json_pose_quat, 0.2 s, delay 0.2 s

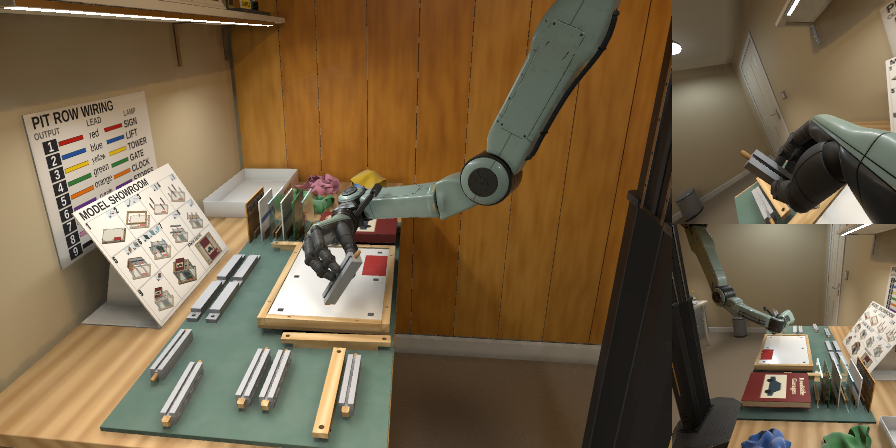R 496 68 155, -43 79 -43, 77 57 28, 18, tips 19 37 148, 31 75 150, 8 75 149, -14 52 68. Base. Camera 329 914 581, 19 -92 -36, -98 -19 -3
{"arm": {"position": [0.496, 0.068, 0.155], "rotation": [0.410, -0.314, -0.785, -0.342], "gripper": 0.018, "thumb": [0.019, 0.037, 0.148], "index": [0.031, 0.075, 0.150], "middle": [0.008, 0.075, 0.149], "ring": [-0.014, 0.052, 0.068]}, "base": [0.000, 0.000, 0.000]}

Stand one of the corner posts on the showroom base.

{"arm": {"position": [0.474, 0.049, 0.154], "rotation": [0.468, -0.395, -0.682, -0.400], "gripper": 0.003, "thumb": [0.021, 0.062, 0.139], "index": [0.029, 0.061, 0.146], "middle": [0.007, 0.062, 0.144]}, "base": [0.000, 0.000, 0.001]}
